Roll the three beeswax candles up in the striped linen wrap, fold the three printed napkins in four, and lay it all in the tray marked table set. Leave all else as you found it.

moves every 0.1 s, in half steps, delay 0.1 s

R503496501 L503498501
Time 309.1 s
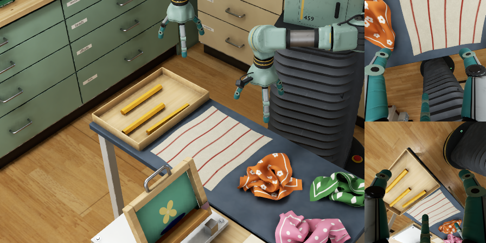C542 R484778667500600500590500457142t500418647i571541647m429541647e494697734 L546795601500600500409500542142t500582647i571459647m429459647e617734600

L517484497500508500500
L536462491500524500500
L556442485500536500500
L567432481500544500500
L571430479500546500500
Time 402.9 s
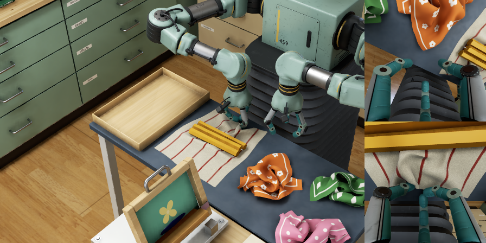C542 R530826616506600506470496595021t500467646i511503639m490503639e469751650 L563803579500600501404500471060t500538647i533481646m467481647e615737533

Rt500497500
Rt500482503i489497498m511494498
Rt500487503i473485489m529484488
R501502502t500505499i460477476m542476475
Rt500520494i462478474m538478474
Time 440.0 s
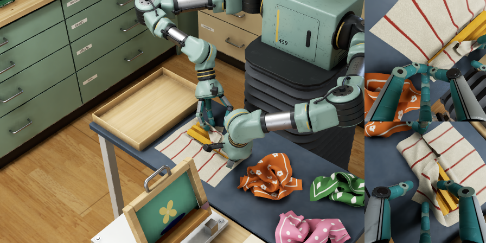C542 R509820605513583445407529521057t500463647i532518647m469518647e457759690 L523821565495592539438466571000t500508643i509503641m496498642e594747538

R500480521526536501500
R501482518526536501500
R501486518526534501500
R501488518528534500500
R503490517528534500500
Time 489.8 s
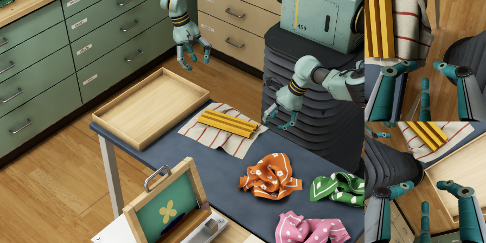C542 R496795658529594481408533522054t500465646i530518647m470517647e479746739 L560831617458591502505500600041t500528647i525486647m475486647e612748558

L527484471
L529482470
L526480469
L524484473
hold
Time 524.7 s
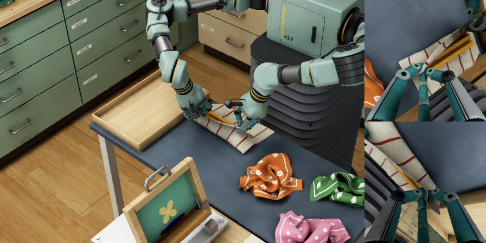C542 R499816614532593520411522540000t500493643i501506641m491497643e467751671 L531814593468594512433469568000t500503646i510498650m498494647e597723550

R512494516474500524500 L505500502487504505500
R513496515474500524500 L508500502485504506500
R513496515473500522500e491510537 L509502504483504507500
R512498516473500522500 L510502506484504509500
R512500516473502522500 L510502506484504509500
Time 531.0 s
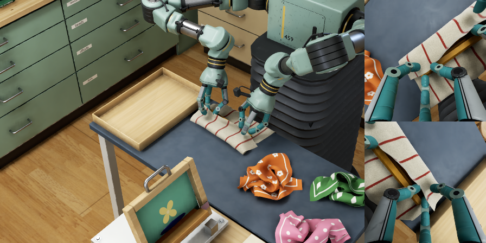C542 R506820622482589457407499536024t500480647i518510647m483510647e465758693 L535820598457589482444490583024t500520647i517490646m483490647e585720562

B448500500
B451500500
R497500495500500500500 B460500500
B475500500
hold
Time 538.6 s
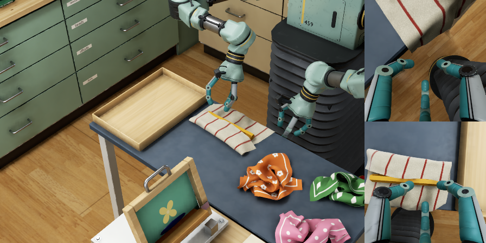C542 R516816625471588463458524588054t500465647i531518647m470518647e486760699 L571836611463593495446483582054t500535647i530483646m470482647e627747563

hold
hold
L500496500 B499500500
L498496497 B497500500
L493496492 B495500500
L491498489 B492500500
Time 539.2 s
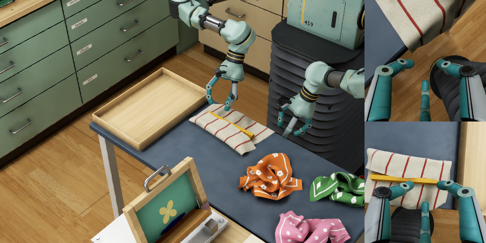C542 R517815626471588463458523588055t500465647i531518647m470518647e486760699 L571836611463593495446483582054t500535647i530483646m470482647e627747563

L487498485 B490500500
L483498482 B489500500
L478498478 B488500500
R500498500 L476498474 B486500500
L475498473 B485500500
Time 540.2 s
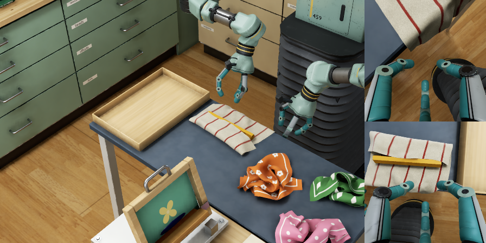C542 R526815636471588463458523588055t500465647i531518647m470518647e495760709 L572836612463593495446483582054t500535647i530483646m470482647e637745573

L474496473e492490502 B486500500
L476498474 B487500500
L477498476 B488500500
L482500480 B489500500
L484498484 B491500500
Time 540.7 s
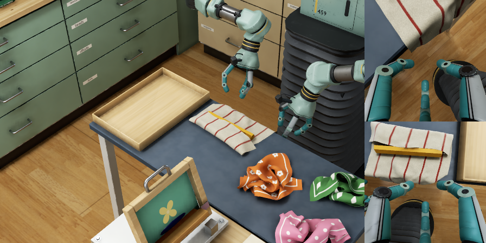C542 R531815641471588463458523588055t500465647i531518647m470518647e500760714 L571836611463593495446483582054t500535647i530483646m470482647e641744579

L489498488 B494500500
L492498491 B496500500
L494498494
hold
hold
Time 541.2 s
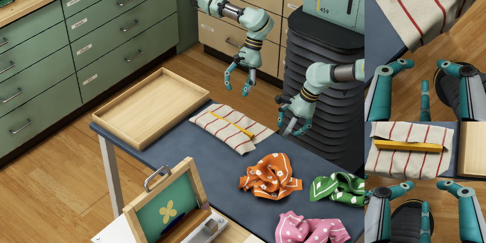C542 R533815643471588463458523588055t500465647i531518647m470518647e502760717 L571836611463593495446483582054t500535647i530483646m470482647e643744581

hold
hold
L504492500507492505500t500506500i505497500m495497500
L507488496515484510500t500508500i507496500m493496500
L509486492521478513500
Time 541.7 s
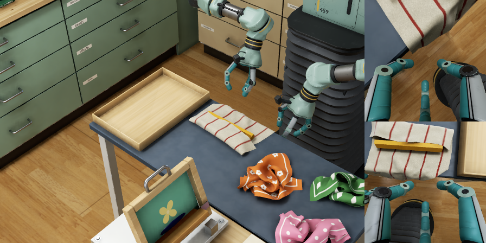C542 R533815643471588463458523588055t500465647i531518647m470518647e502760717 L571836610462592496444481581059t500538647i532482646m468481647e643744581

L509486492525476516500
L509486491525474516500
L508488493525474516500i502499500
L506488494525474516500
L504490495525474516500
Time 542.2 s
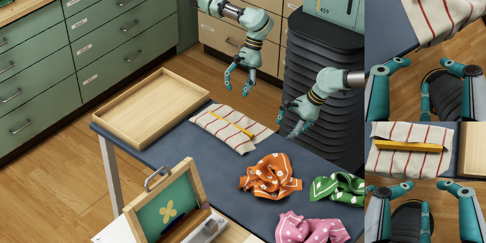C542 R533815643471588463458523588055t500465647i531518647m470518647e502760717 L572833609452588503435462566070t500543647i537479646m463479647e655749578

L504490495525474516500
L503492496525474516500
L503494496525474516500
L501494497523474517500
L501496497523474517500
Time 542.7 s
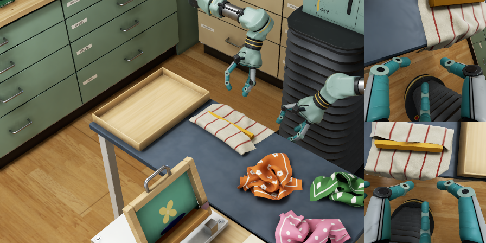C542 R533815643471588463458523588055t500465647i531518647m470518647e502760717 L572832608442581509430445545070t500543647i537479646m463479647e665757577

L500496496523474517500
L500496496525474516500
L500496496525476516500e533540506
L498498497525476516500
L498498497525476516500
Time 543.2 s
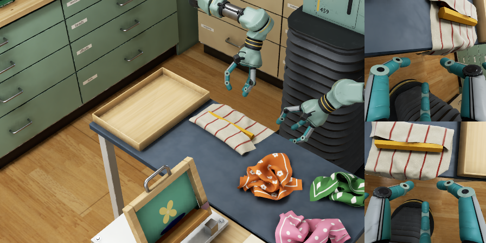C542 R533815643471588463458523588055t500465647i531518647m470518647e502760717 L572831607432572510431431522070t500543647i537479646m463478647e674766578

L495500496527476515500
L493500495530480513500
L487502493533482514500
L483504491535484513500
L481506490535484513500
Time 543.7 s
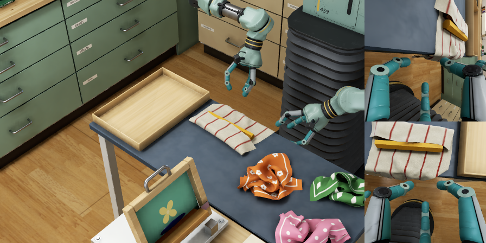C542 R533815643471588463458523588055t500465647i531518647m470518647e502760717 L570832605423563513436423497070t500543647i537479646m463478647e679774579

L478508489535484513500e494522506
L474508490535484513500
L475510491532486512500
L481506495524490510500
hold
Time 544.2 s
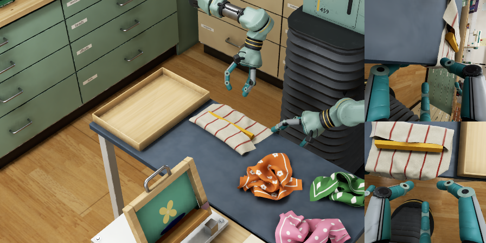C542 R533815643471588463458523588055t500465647i531518647m470518647e502760717 L565834603417552518445421472070t500543647i537479646m463478647e679779581

hold
L501498502
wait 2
L497498504
L494500506
L490498510
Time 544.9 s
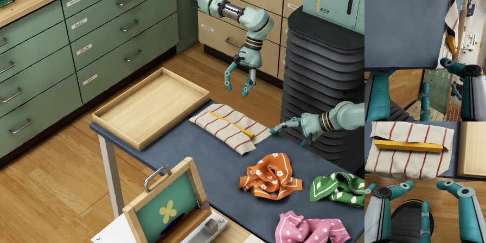C542 R533815643471588463458523588055t500465647i531518647m470518647e502760717 L564834603415550519447422468070t500543647i537479646m463478647e679781581

L488500511
L488498511
L487498510
L487498510
L488498511
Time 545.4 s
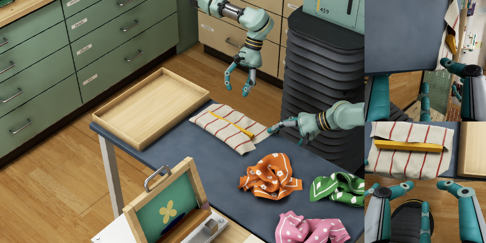C542 R533815643471588463458523588055t500465647i531518647m470518647e502760717 L561834604415550519447422468070t500543647i537479646m463478647e677782582

L488498511
L491498512
L491498512
L490498515
L490496515498500501500
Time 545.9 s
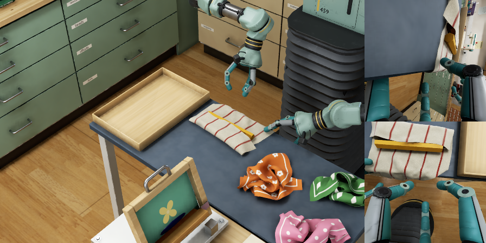C542 R533815643471588463458523588055t500465647i531518647m470518647e502760717 L559834606415550519447422468070t500543647i537479646m463478647e675785582

L489496513
L491498512
L489498513
L489498513
L489496513
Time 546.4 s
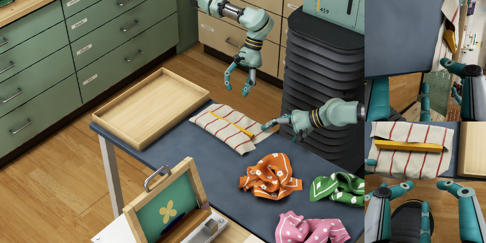C542 R533815643471588463458523588055t500465647i531518647m470518647e502760717 L557834608415550519447421469070t500543647i537479646m463478647e673787583

L490496515
L492496514
L499496514
L503496514
L508496514
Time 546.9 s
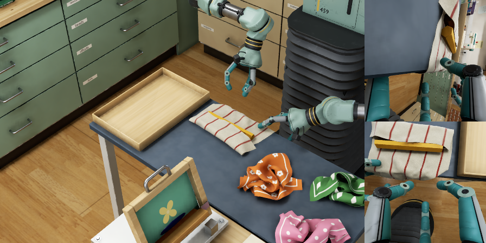C542 R533815643471588463458523588055t500465647i531518647m470518647e502760717 L554834610415550519447421469070t500543647i537479646m463478647e671789584

L510496513
L510496513
L509496516
L509496516
L511496515
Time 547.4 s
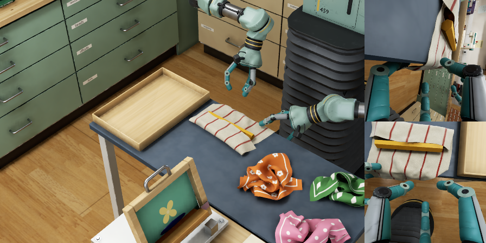C542 R533815643471588463458523588055t500465647i531518647m470518647e502760717 L556834612415550519447421469070t500543647i537479646m463478647e673791585

L511494515
L510494513
hold
L503498505
hold
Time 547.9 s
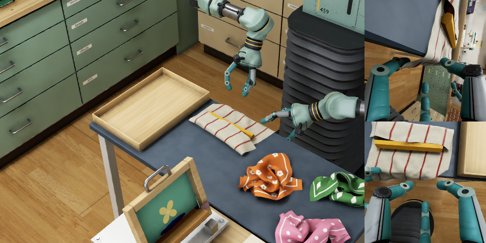C542 R533815643471588463458523588055t500465647i531518647m470518647e502760717 L557833615415550519447421469070t500543647i537479646m463478647e674792585

hold
hold
hold
L500498504
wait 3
L504496503t500497500i497501500m502501500
Lt500494499i493504499m507504499
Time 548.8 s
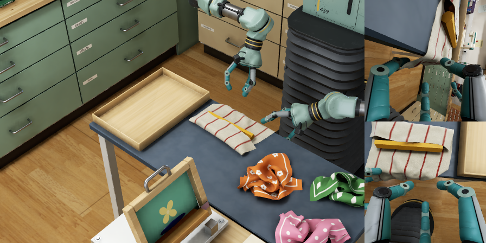C542 R533815643471588463458523588055t500465647i531518647m470518647e502760717 L557834615415550519447421469070t500543647i537479646m463479647e674793585

L505498502t500497500i498501500m503502500
L505498502t500495500i496502500m504503500
L506498499t500496501i497502501m503502501
L506498499t500495500m504502500e497488495
Lt500495500i496502500m504502500e497488495
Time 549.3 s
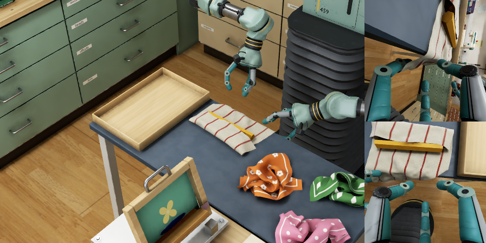C542 R533815643471588463458523588055t500465647i531518647m470518647e502760717 L558834615415550519447421469056t500536647i532482646m469482647e675792585

L505498502t500494500i496502500m505503500
L505498502t500495500i496503500
L507498501t500495500i496502500m504503500
L507498501t500496500i496502500m505503500
L507498501t500495500i496502500
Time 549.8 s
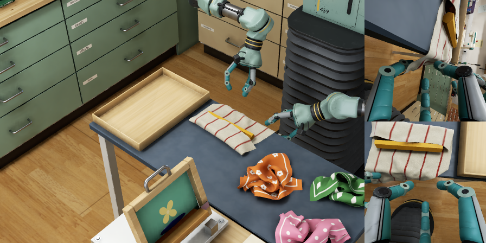C542 R533815643471588463458523588055t500465647i531518647m470518647e502760717 L559834615415550519447421469042t500528647i526485647m475486647e675791585

Lt500495500i496502500m505502500
L504498500t500495500i496503500m505502500
L504498500t500495500i496503500m505503500
L507498501t500495500i496503500m505503500
L507498501t500496500i496502500m505503500
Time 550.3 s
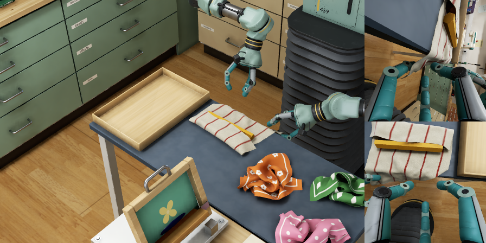C542 R533815643471588463458523588055t500465647i531518647m470518647e502760717 L560834614415550519447421469028t500520647i521488647m482489647e676791585

Lt500495500i495502500m505503500
L504498500t500496500i495502500m504503500
L505498502t500495500i495503500m505503500
L507498501t500495500i495503500
Lt500495500i495503500m505503500
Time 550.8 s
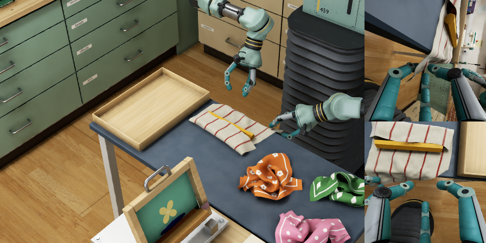C542 R533815643471588463458523588055t500465647i531518647m470518647e502760717 L561834614415550519447421469013t500513647i514492647m488493647e677791585

L504498500t500495500i495503500m505503500
L504498500t500495500i495503500m505503500
Lt500495500i495503500m506503500
Lt500494499i495503499m506503499
Lt500493499i494504499m507504499
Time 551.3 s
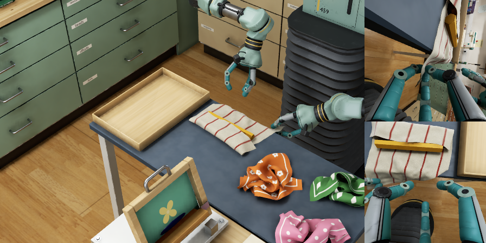C542 R533815643471588463458523588055t500465647i531518647m470518647e502760717 L562834614415550519447421469001t500507648i509495648m493496648e678790585

Lt500493499i495503499
Lt500485491i480511487m520512486
Lt500472481i466520471m534520469
Lt500464472i458525457m542524455
hold
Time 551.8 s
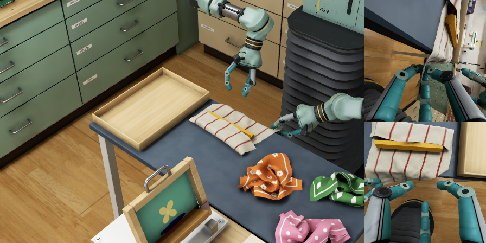C542 R533815643471588463458523588055t500465647i531518647m470518647e502760717 L562834614415550519447421469000t500506648i509495649m495497649e678790585

hold
L501500502t500466473
hold
hold
hold
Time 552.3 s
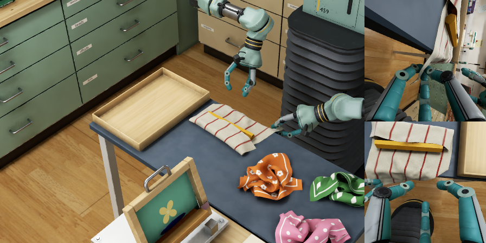C542 R533815643471588463458523588055t500465647i531518647m470518647e502760717 L562834614415550519447421469000t500505648i509495649m496496649e678790585

hold
hold
hold
hold
L501498502
hold
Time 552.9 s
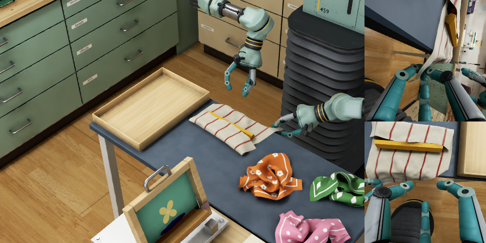C542 R533815643471588463458523588055t500465647i531518647m470518647e502760717 L562834614415550519447421469000t500504648i509495649m496496649e678790585

hold
hold
L501498502499500498500
L501498502
hold
Lt500467474
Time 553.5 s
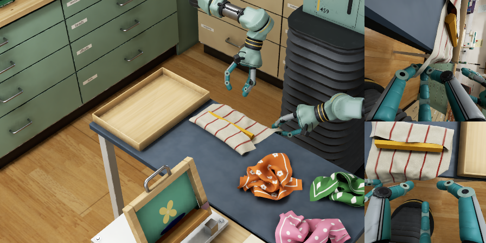C542 R533815643471588463458523588055t500465647i531518647m470518647e502760717 L562834614415550519447421469000t500504647i510495649m496495649e678790585

hold
hold
hold
hold
hold
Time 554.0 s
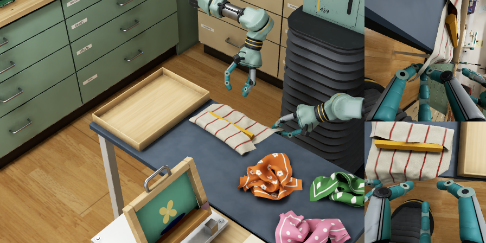C542 R533815643471588463458523588055t500465647i531518647m470518647e502760717 L562834614416550519446421469000t500503647i510495649m497494649e678790585

hold
Li456524456
hold
hold
Lt500469476
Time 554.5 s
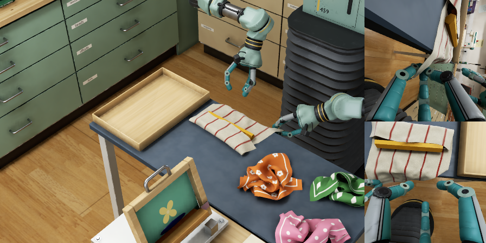C542 R533815643471588463458523588055t500465647i531518647m470518647e502760717 L562834614416550519446422469000t500502646i511496650m497494649e678790585

hold
hold
hold
hold
hold
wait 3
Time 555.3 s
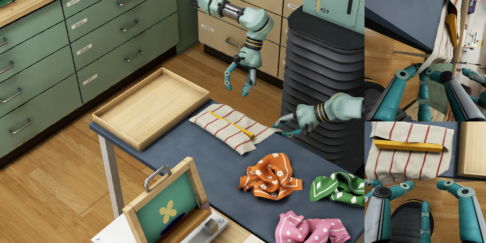C542 R533815643471588463458523588055t500465647i531518647m470518647e502760717 L562834614416550519446422469000t500502646i511496650m497493649e678790585

L501492502506496494500
L501486502513492490500
L501480502519488485500
L499478503521488484500
L501476502522488483500
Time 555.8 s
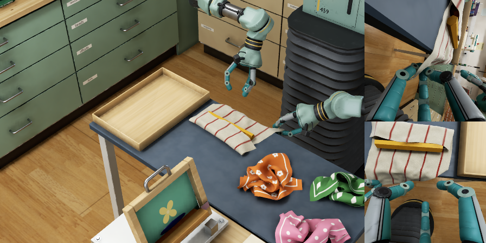C542 R533815643471588463458523588055t500465647i531518647m470518647e502760717 L562833614417553519444426463000t500501646i511496650m498493649e678789584

L501476502522488483500
L501476502522488483500
L501474502521488484500
L501474502521488484500
L501472502521488484500
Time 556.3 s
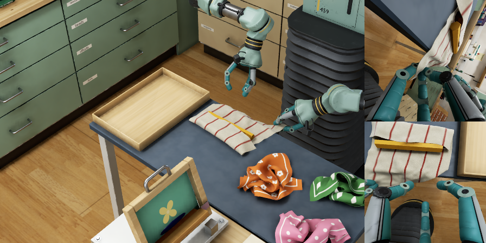C542 R533815643471588463458523588055t500465647i531518647m470518647e502760717 L562829614422559521440440447000t500500645i512497650m499491648e675785582

L501472502522488483500
L501472502522486483500e482470489
L500472500520486482500e481472490
L499470498517486481500
L497466495517484481500t500473478m533531458
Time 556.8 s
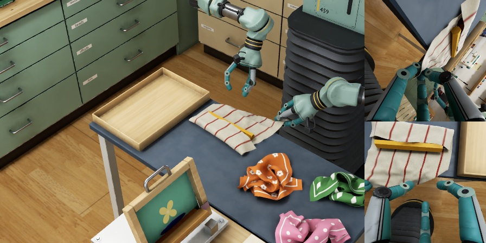C542 R533815643471588463458523588055t500465647i531518647m470518647e502760717 L562824613427564523440456434000t500499645i511500649m503489647e673780581

L496466493517484481500
L492464491516484480500
L489464488516484480500
L485462485516484480500
L487462485516484480500i457514459m527531462
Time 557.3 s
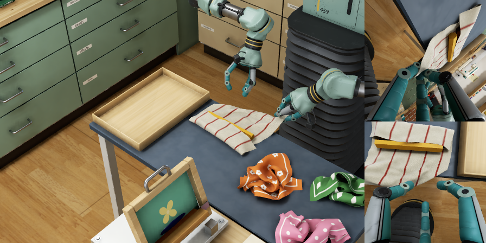C542 R533815643471588463458523588055t500465647i531518647m470518647e502760717 L561818611434571523443472423003t500497644i511505648m508490645e668775579

L486460483517484481500t500485487i470502476m513525478
L487460485515486482500i473500480m507522485
L490472490511490487500t500491492m503521488
L494482494t500494495i472498479m502520489
Li472498478
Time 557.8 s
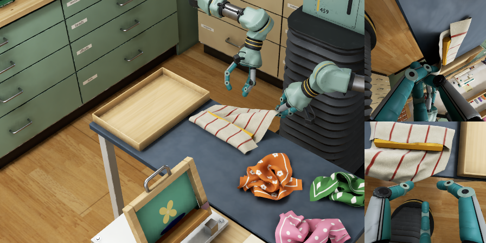C542 R533815643471588463458523588055t500465647i531518647m470518647e502760717 L559811608440576525449488415030t500481633i498520636m529497628e662769578

hold
Lt500494495
hold
hold
hold
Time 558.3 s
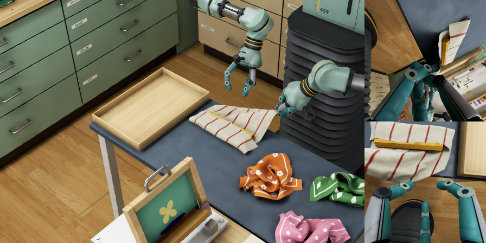C542 R533815643471588463458523588055t500465647i531518647m470518647e502760717 L558811608441577525449489414029t500481634i498520636m529498628e662768578

hold
Lt500493493
hold
hold
L498492497504492495500i473497480
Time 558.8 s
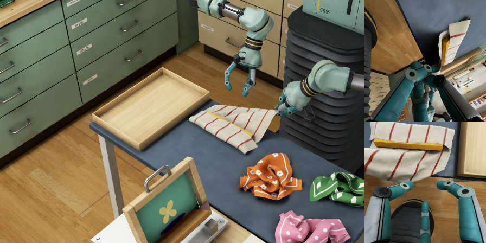C542 R533815643471588463458523588055t500465647i531518647m470518647e502760717 L558811608441577525449489414030t500481633i497520635m529498628e662768578

L492486493511484491500t500495495
L487482489515478487500
L484480488517476486500
L483480486517476486500
L483480486517476486500
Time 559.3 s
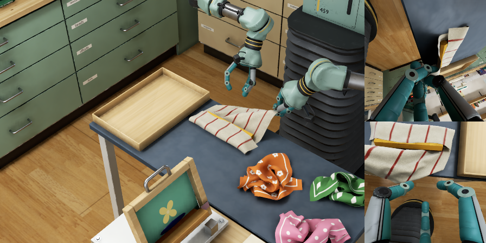C542 R533815643471588463458523588055t500465647i531518647m470518647e502760717 L556809606444579525459500409030t500480633i497520635m529498628e659767578

L482482485516476484500
L482482485516476484500
L481484486516476484500m501519490
L480484484517476486500
L480486484516476484500t500493494
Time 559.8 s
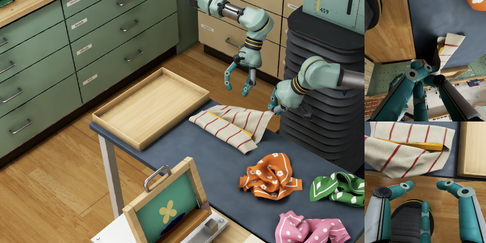C542 R533815643471588463458523588055t500465647i531518647m470518647e502760717 L552806602448581526475515404030t500481634i497521635m529499628e653764579

L479486482515476482500
L479486482517476481500
L476486481516476480500t500495495
L475486480516476480500
L475486480516476480500
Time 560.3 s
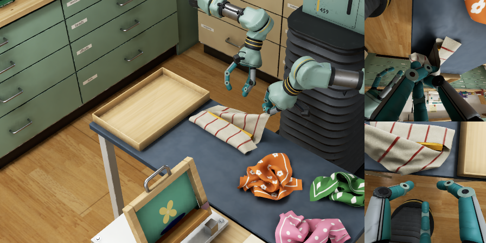C542 R533815643471588463458523588055t500465647i531518647m470518647e502760717 L548804598454584528494528404031t500480633i497521635m529499628e646761580

L474488478517476481500
L474492478517476481500
L473496476514476481500
L472498474514474481500t500494494
L472502474514474481500
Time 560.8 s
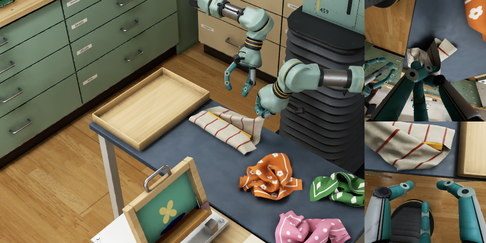C542 R533815643471588463458523588055t500465647i531518647m470518647e502760717 L542802593462587531517539410031t500481634i497521634m530499627e634757584

L471504473514474481500
L471508473514476481500
L471508473514476481500
L480508481t500495496
L490502490505490493500
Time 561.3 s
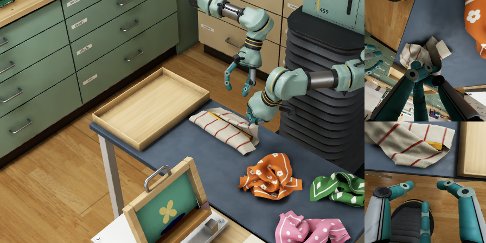C542 R533815643471588463458523588055t500465647i531518647m470518647e502760717 L536804588468588534535545418032t500480633i497521634m530499627e624755589

hold
hold
Lt500494494
hold
R500498496504494500500t500501500i498499500m501499500 L504498503
R495498487509484500500t500510497i488493496m512493496 Lm500518491
